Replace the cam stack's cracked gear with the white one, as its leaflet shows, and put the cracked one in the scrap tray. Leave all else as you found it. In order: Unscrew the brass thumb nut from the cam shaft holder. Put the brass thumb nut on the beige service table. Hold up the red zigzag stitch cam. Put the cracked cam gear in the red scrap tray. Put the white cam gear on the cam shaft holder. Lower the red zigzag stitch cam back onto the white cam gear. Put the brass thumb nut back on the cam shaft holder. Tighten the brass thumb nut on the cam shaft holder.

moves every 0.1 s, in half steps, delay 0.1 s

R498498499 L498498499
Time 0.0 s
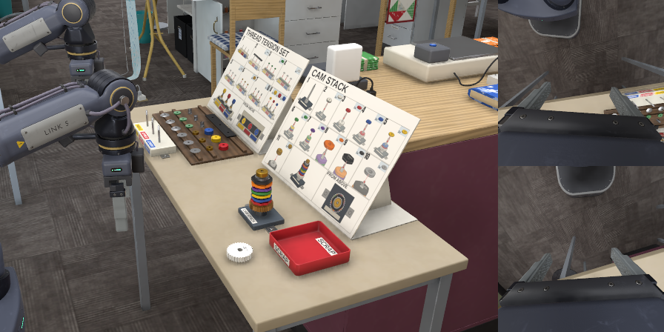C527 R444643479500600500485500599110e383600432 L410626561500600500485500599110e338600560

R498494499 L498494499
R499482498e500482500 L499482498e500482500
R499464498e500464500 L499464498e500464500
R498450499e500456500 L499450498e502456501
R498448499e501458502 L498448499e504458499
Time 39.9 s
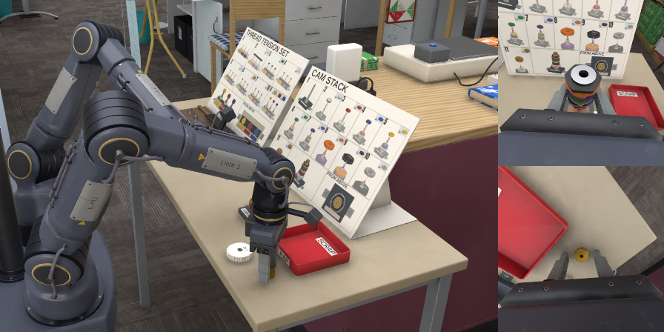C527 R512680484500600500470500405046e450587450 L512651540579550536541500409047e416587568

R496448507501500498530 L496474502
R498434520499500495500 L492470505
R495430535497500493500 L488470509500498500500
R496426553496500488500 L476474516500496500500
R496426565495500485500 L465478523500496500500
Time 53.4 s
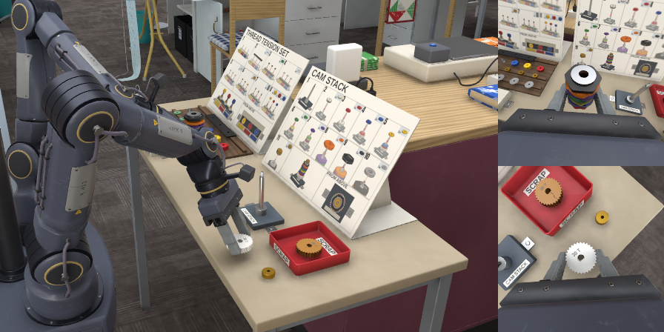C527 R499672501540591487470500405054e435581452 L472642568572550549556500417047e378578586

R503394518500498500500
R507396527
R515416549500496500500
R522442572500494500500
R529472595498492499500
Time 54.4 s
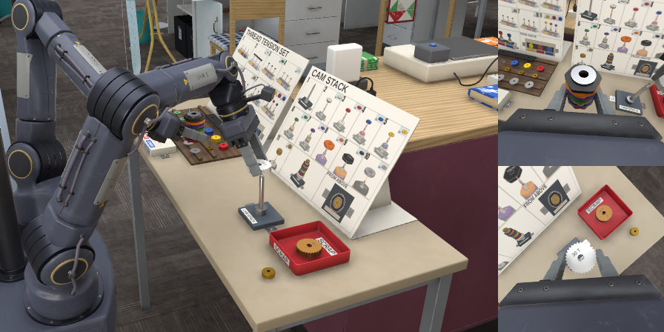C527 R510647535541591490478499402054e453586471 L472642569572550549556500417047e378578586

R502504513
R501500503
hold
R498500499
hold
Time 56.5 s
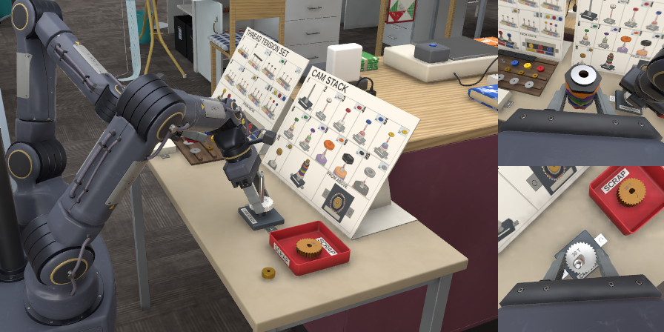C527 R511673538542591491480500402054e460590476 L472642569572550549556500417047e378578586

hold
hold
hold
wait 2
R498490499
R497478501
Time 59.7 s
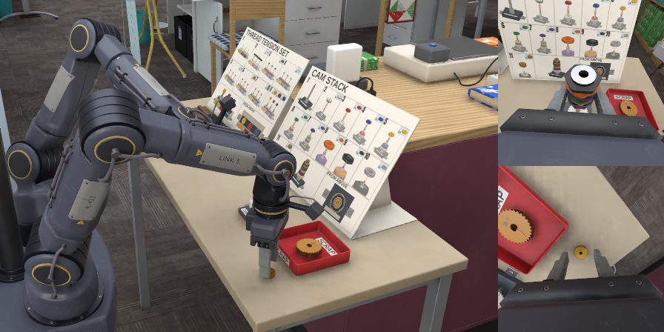C527 R512677483500600500470500405046e449587450 L512646540579550536541500409047e414586569

hold
hold
hold
L498498503
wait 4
L497502501
L497508501
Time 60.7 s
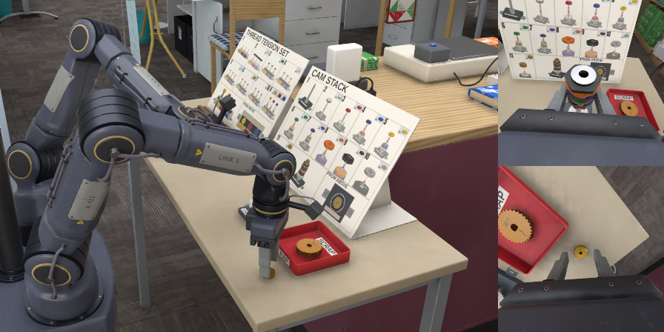C527 R512677484500600500470500405046e449587450 L512646540579550536541500409047e414587570

L497514501
L496518500
L496518500
L497518501
L499516502
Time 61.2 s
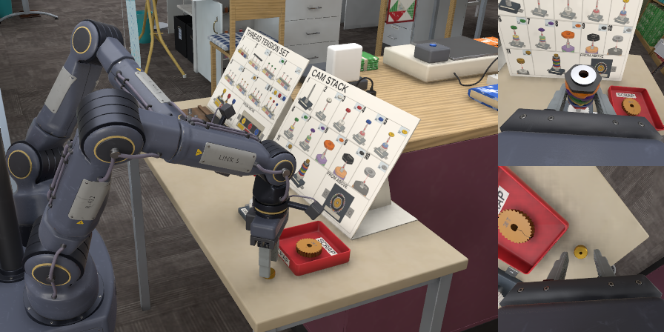C527 R512677484500600500470500405046e449587450 L512651540579550536541500409047e416587569

L497516501
L497516501
L497516501
L497516501
L497516501
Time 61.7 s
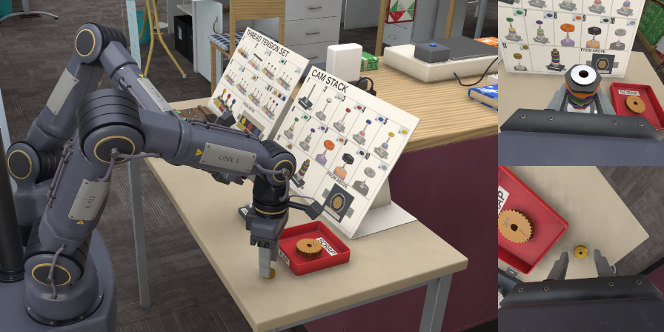C527 R512677484500600500470500405046e449587450 L512656540579550536541500409047e418589568

L497516501
L497516501
L497516501
L497514501
L497516501
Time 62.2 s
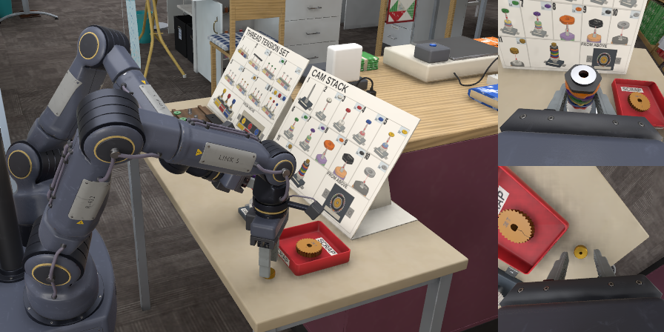C527 R512677484500600500470500405046e449587450 L512661540579550536541500409047e420590566

R497502501 L497516501
R497506501 L497516501
R497512501 L497516501
R499514502 L497516501
R499514502 L497514501
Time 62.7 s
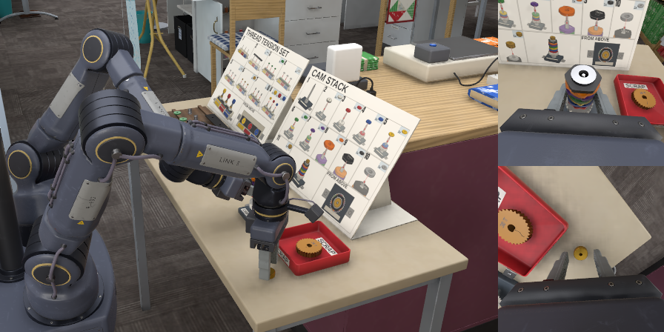C527 R512679484500600500470500405046e450587450 L512666540579550536541500409047e422591565

R497512501500500500489 L497512501
R497508501 L497508501
L497504501
R497500501
hold
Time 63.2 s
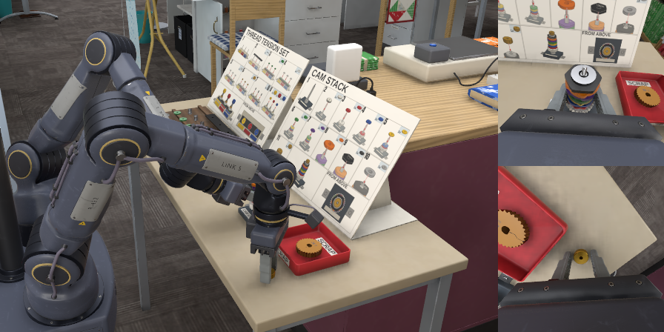C527 R512682484500600500470500405035e451588450 L512668540579550536541500409047e423592565

L497498501
R499498502500500500465 L497498501500500500519
hold
hold
R497498501
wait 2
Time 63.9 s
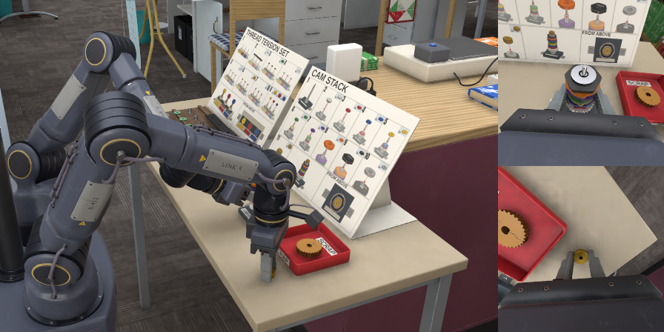C527 R512682484500600500470500405026e451588450 L512668540579550536541500409047e423592565

hold
hold
hold
hold
R497490501 L488498497
R497480501 L476496493
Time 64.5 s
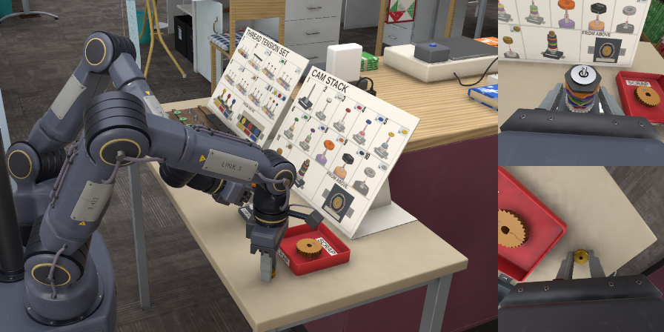C527 R512681484500600500470500405026e451588450 L512668539579550536541500409066e423592565

R496464507501498498500 L458492484
R496448514500494500500 L443490478
R496428533500488500500 L432486478
R495418551500482500500 L432484489500498500500
R495408567498476499500 L438480514500494500500
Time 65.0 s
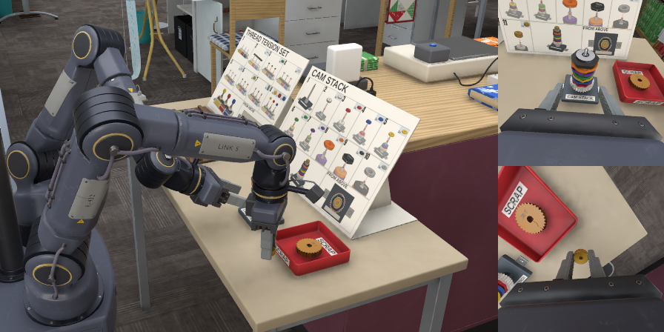C527 R512666490500600500478500402026e447586451 L497665535579550536541500409066e415587563

R495406579500470500500 L447478541500492500500
R495420590500466500500 L458476570500490500500
R493438601500462500500 L463474592499486502500
R491466611500458500500 L467472601499484502500
R490488618500456500500 L465472600500486500500
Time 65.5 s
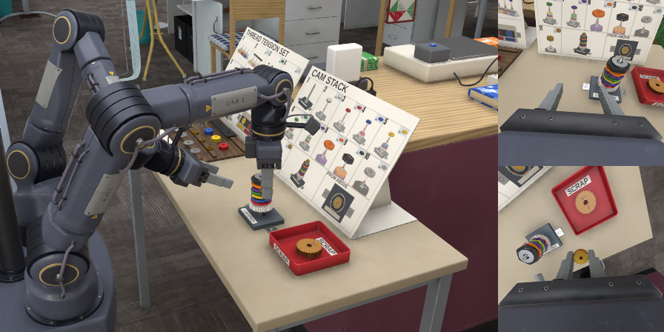C527 R511648515500600500511500401026e455588460 L486659554575550544551499414066e402581574

R490504613500460500500 L466472599500486500500
R492510603500462500500 L466472599502484501500
R494510571501472498500 L469474591502486501500
R495504544503484499500 L470476580500488500500
R497500517503494499500 L479482555500492500500
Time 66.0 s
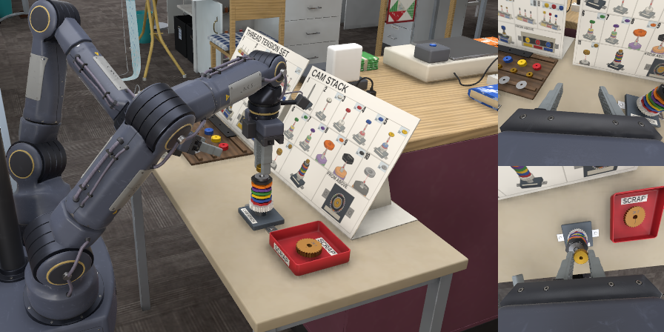C527 R509649538500600500539500408026e464593474 L478652578569550552561500420066e385578586

R500500504500498500500 L486488538501494498500
L494494517
L498498503500498500500
hold
hold
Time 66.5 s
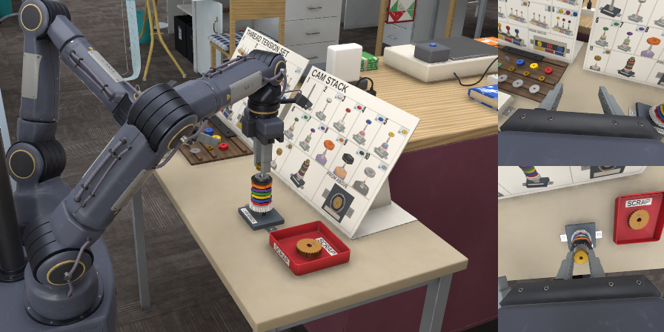C527 R509650539500600500540500408026e465593474 L476651584567550555563500422066e382578587

hold
hold
R497498498 L498500496
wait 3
R498504499
R498512499
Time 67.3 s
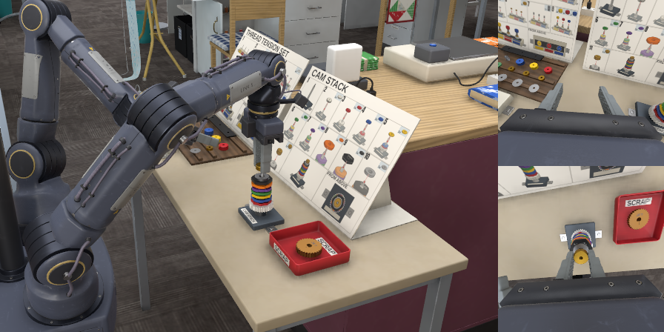C527 R509650538500600500540500408026e465593474 L476651583567550555563500422066e382578587

R498516499
R498514499500506500500
R498508499500538500500
R498502499500576500500
R498502499500602500500
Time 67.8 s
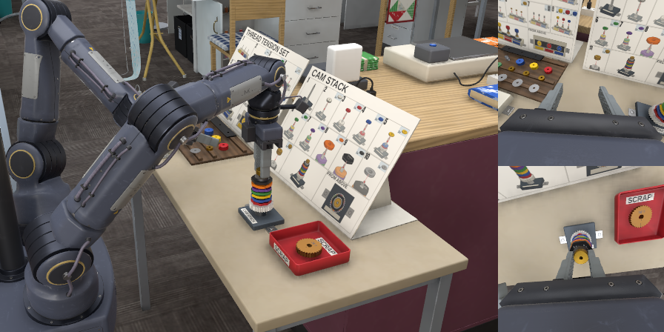C527 R509653538500600500521500402026e464593475 L476651583567550555563500422066e382578587

R498502499500614500500
R498502499500620500500
R498502499500622500500
R498502499500620500500
R498502499498622499500
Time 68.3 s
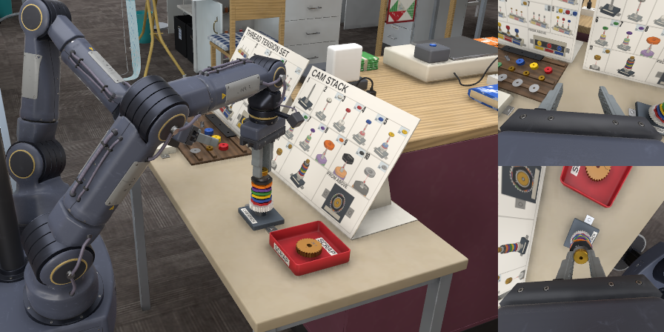C527 R509653538500600500425500434026e460590478 L476651583567550555563500422066e382578587

R498502499498622499500
R498502499500620500500
R498502499500624500500
R498502499500620500500
R498502499500620500500
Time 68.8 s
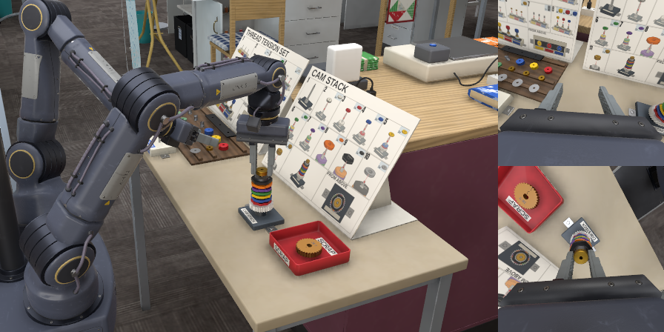C527 R509653538500600500408500539026e456588481 L476651583567550555563500422066e382578587

R498502499500622500500
R498502499500622500500
R498504499498620499500
R498504499500620500500
R498502499500620500500
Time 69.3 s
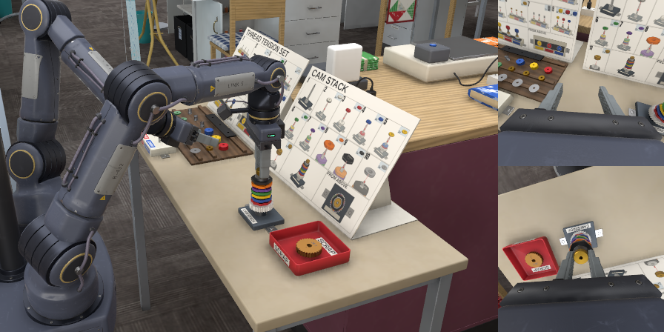C527 R509653538500600500495500600026e452586486 L476651583567550555563500422066e382578587

R498502499500618500500e490498513
R498504499500622500500
R498504499500622500500
R498504499500620500500
R498504499500624500500
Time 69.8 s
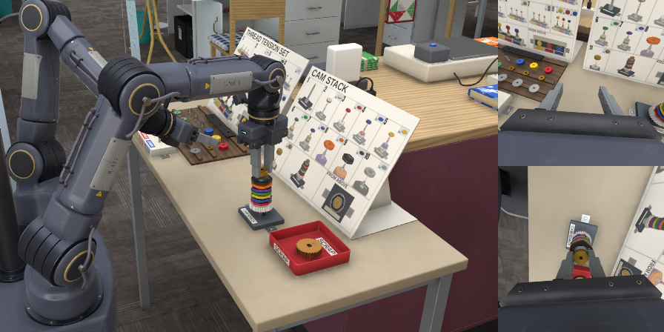C527 R509653538500600500587500550026e449585490 L476651583567550555563500422066e382578587

R498504499500622500500
R498504499500612500500
R498504499500592500510
R498504499500556500507
hold
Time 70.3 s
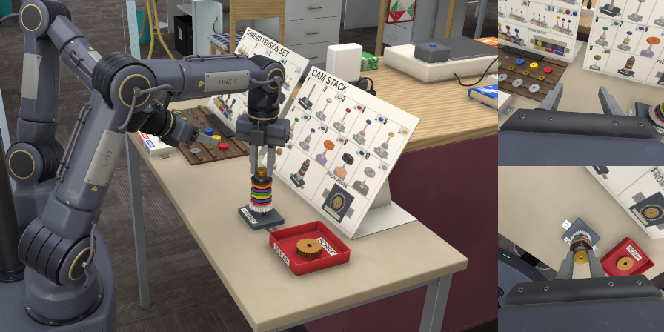C527 R509653538500600500590500456026e445585494 L476651583567550555563500422066e382578587

R498504499500504500500
R498498499500494500500
R496496500500462500500
R496498500500424500500 L498498499
R498498499500400500500
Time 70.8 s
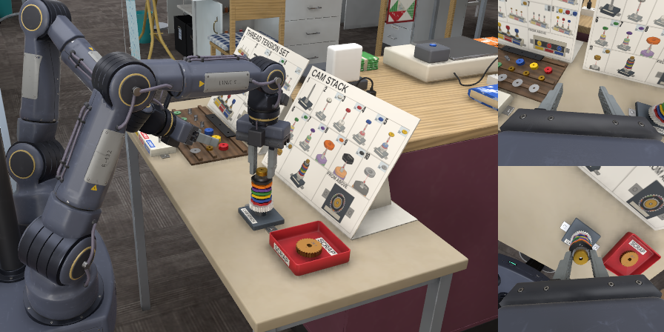C527 R509653538500600500596500470033e446585493 L476651583567550555563500422066e382578587

R499498497500386500500
R498498499500384500500
R498498499500378500500
R498498499500378500500
R498498499500378500500
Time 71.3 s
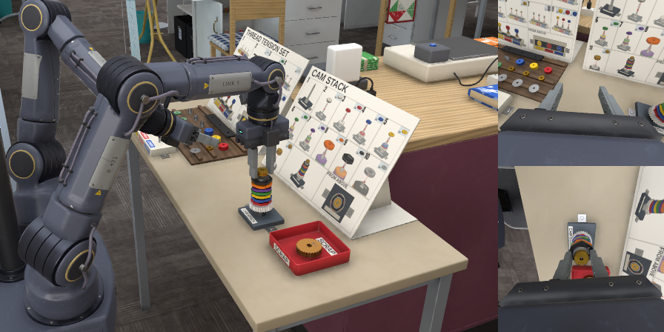C527 R509653538500600500571500570033e450585488 L476651583567550555563500422066e382578587

R498498499500382500500
R498498499500380500500
R498498499500382500500
R498498499500380500500
R498498499499380502500
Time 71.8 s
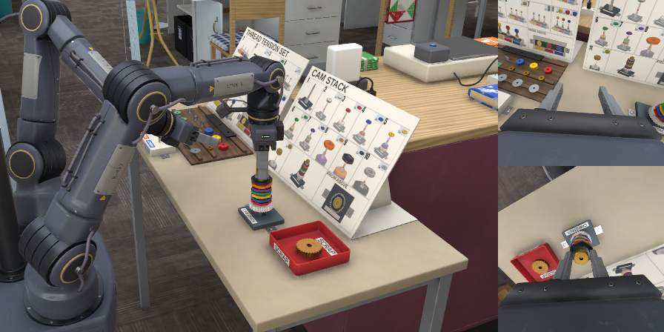C527 R509653538500600500469500595033e454587483 L476651583567550555563500422066e382578587

R498498499499382502500
R497500501500380500500
R498500499500380500500
R498498499500382500500
R498498499500382500500
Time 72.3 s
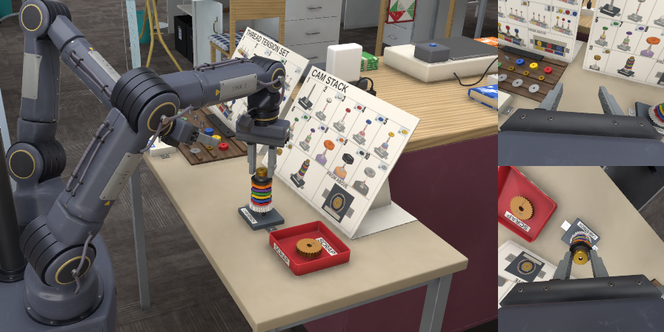C527 R509653538500600500401500514033e458589479 L476651583567550555563500422066e382578587

R498498499500380500500
R497500501500378500500
R497500501500380500500
R498498499500380500500
R498498499500382500500
